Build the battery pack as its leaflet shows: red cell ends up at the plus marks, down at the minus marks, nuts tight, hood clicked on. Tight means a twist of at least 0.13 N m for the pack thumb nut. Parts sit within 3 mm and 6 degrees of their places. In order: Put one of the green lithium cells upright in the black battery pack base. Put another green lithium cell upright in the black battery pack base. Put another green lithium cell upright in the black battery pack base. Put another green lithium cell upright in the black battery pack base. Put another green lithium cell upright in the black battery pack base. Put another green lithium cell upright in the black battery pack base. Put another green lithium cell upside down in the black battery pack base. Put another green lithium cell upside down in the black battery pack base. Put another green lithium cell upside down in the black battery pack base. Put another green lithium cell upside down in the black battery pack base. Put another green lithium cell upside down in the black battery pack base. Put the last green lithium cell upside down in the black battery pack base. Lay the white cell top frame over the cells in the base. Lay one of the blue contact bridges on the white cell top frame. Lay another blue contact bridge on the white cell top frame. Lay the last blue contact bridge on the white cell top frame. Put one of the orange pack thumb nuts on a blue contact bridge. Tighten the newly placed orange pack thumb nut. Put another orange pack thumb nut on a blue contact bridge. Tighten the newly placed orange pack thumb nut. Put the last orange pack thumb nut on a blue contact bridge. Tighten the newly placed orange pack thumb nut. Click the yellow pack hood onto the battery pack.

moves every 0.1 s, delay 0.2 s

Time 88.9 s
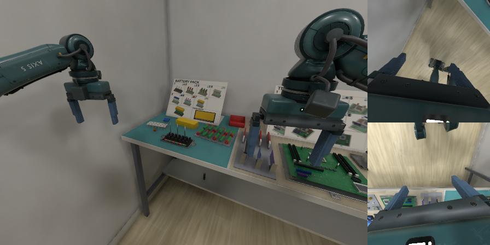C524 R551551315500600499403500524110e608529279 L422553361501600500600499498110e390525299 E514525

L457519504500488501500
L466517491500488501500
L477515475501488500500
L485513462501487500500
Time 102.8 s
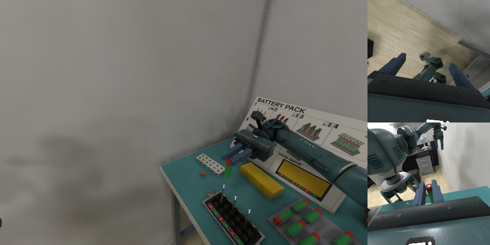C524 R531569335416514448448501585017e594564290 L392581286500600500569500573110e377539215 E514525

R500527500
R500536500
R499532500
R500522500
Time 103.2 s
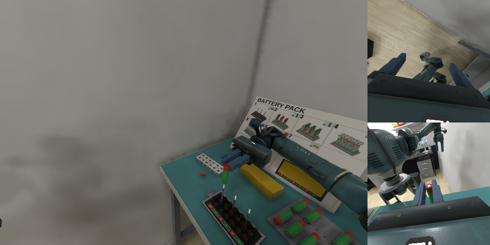C524 R530577334415512448448501585017e592569290 L392581286500600500569500573110e377539215 E514525

R500511500
hold
R500500500
hold
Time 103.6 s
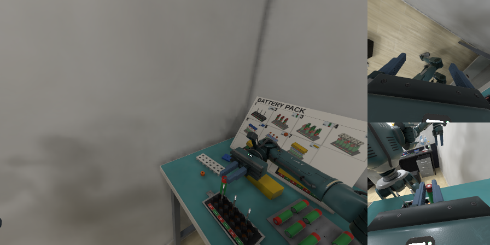C524 R530586334415512448448501585017e591572289 L392581286500600500569500573110e377539215 E514525

hold
R500502500
R500505500
R499508500
R499509500
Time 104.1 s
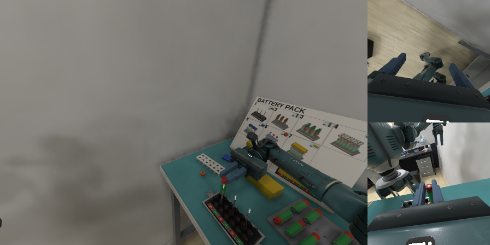C524 R530586334415512448448501585017e591572290 L392581286500600500569500573110e377539215 E514525

R500509500
R500509500
R500510500
R500510500
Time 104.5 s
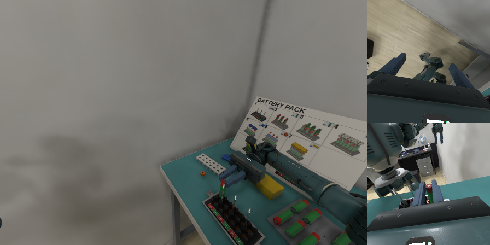C524 R530590334415512448448501585017e589573290 L392581286500600500569500573110e377539215 E514525

R500507500
R500504500500500499500
R500502500
hold
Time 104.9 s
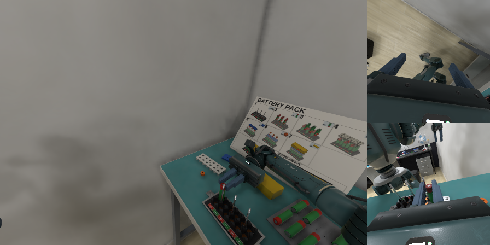C524 R530594334415512448448501585017e588574290 L392581286500600500569500573110e377539215 E514525

hold
R500500500500500500515
R500500500500500500508
hold
hold
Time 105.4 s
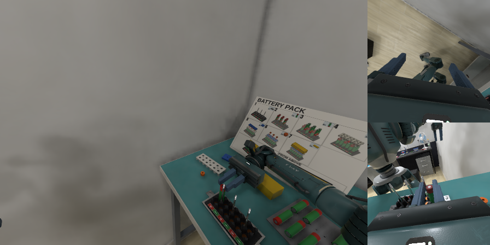C524 R530594334415513448448501585028e588574290 L392581286500600500569500573110e377539215 E514525

R500496500
R500488500
R501477499e512487497
R503467498501500499500e516483497
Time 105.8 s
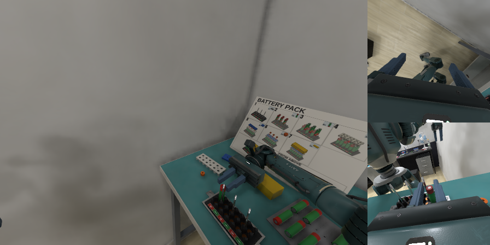C524 R530593334415513448448501585025e588574290 L392581286500600500569500573110e377539215 E514525

R510468494503501494503
R520478489506501488500
R531489483509501482500
R539496479512502477496
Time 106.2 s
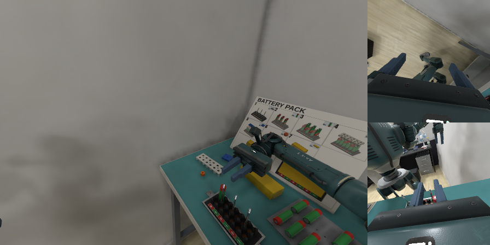C524 R535580332417523450449502586028e599566287 L392581286500600500569500573110e377539215 E514525

R544498476514502474500
R546498476514502474500
R546502477514502473500
R546509478514501473500
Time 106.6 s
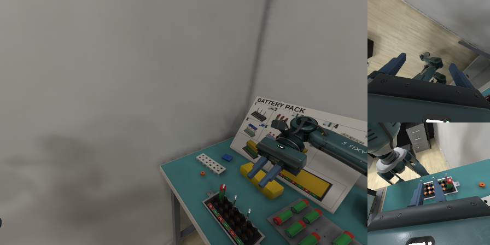C524 R550578323428556459452503588024e612557278 L392581286500600500569500573110e377539215 E514525

R545516479514501473500
R543524480513502473500e520489465
R543529480513502473500e518490463
R543529481514501473500e515497465
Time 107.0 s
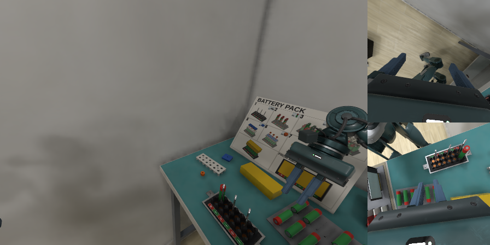C524 R572585313460589478456503590024e626548259 L392581287500600500569500573110e377539215 E514525

R542527482514501474500e513502465
R541526482513502474500e510502467
R534520485510502479500e507501473
R522512491507501486500
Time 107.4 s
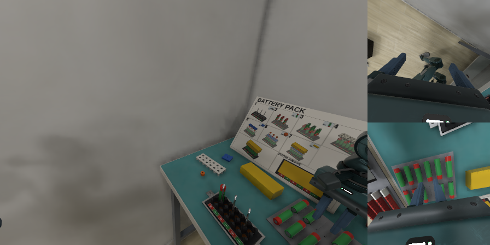C524 R590597305498600498459501591024e632548243 L392581287500600500569500573110e377539215 E514525

R511506496503500493500
R504503498501500497500
hold
hold
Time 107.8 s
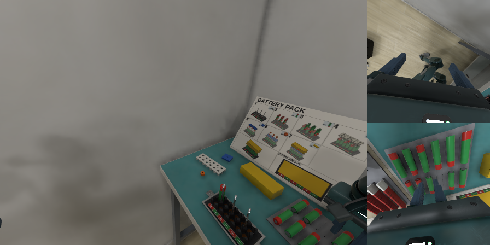C524 R596600302511599505460500591024e633548238 L392581286500600500569500573110e377539215 E514525

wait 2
R503500493
R506500485
R507500481500499501500
R506500483
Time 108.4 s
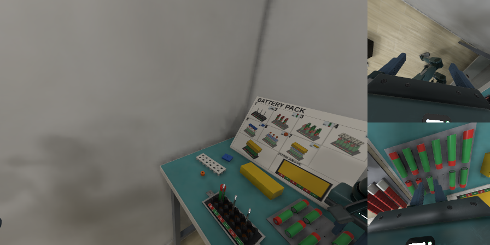C524 R597601300511599505460500592024e634548234 L392581286500600500569500573110e377539214 E514525

R504500490
hold
hold
R500500500
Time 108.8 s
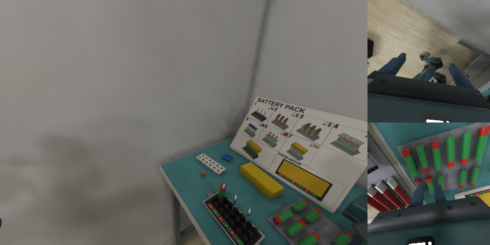C524 R599600294511599505459500591024e634548229 L392581287500600500569500573110e377539215 E514525

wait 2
R500509499
R500519499500500499500
R500521500
R500517500
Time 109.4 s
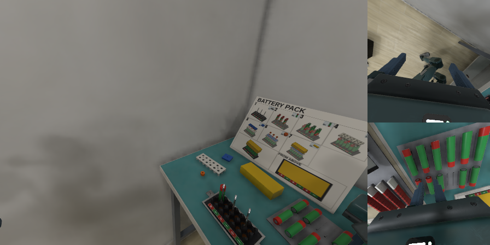C524 R599602294511599505459500591024e634548229 L392581286500600500569500573110e377539215 E514525

R500514500
R501510500
R500505500
hold
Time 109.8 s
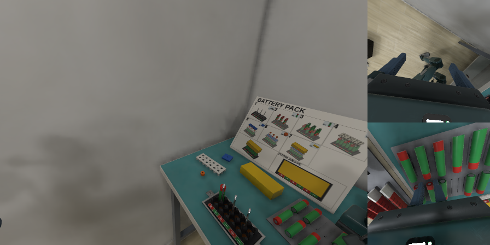C524 R599610294511599505459500591024e634551229 L392581286500600500569500573110e377539215 E514525

hold
R500500500500500500485
hold
hold
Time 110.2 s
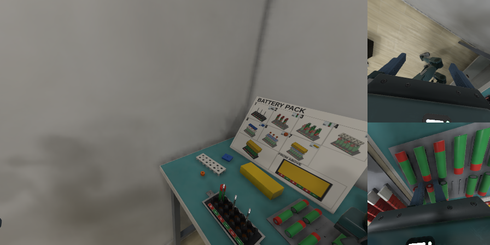C524 R599611294511599505459500591024e634551229 L392581286500600500569500573110e377539215 E514525

hold
hold
hold
R500489500
R500478501
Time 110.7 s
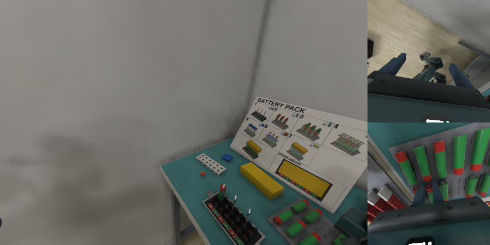C524 R599611294511599505459500591017e634551229 L392581286500600500569500573110e377539215 E514525

R498471502499500501500
R495469505498499503500
R486473514496499507500
R476479523494498511500e495493534
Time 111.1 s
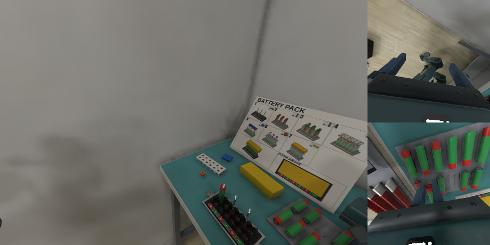C524 R599601295510599504459500591017e634549229 L392581286500600500569500573110e377539215 E514525

R466479532492497515500e490491546
R460476538491497519500
R458474540490497520500
R458473540490497520500
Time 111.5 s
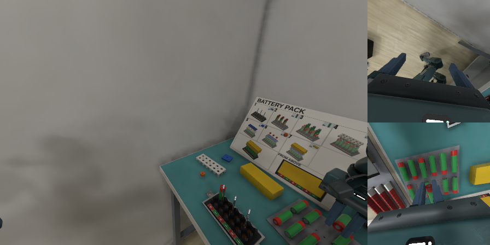C524 R585590308488599492455502589017e630546249 L392581286500600500569500573110e377539215 E514525

R458474540490497520500
R459474540490497519500
R460474539491497519500
R465477534492498517500
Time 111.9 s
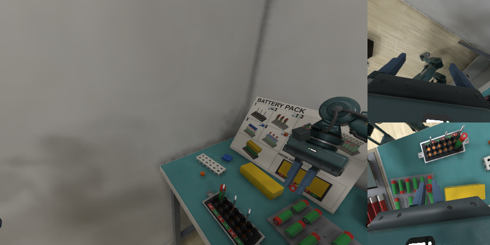C524 R569580323463590478451502587017e622545266 L392581286500600500569500573110e377539215 E514525

R476484524494499512500
R486491514497499507500
R494496506499500503500
R499499502
